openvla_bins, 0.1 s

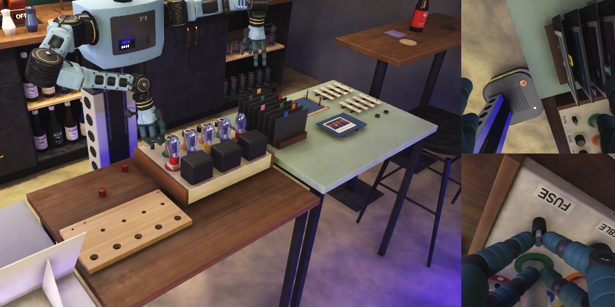R -268 -45 1603, 20 87 46, 33 -50 80, 5, tips 19 -10 132, 19 11 132, -19 9 131, -19 -7 131. L 93 -397 1829, -7 84 54, 39 52 -76, 112, tips 19 66 131, 19 -66 131, -19 -66 131, -19 66 131. Base. Camera 952, 7 -84 -54

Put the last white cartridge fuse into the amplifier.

128 128 128 128 128 128 60 128 123 128 128 134 128 128 134 128 128 122 128 128 128 128 128 128 128 255 128 128 128 128 128 128 128 128 128 128 128 128 128 128 128
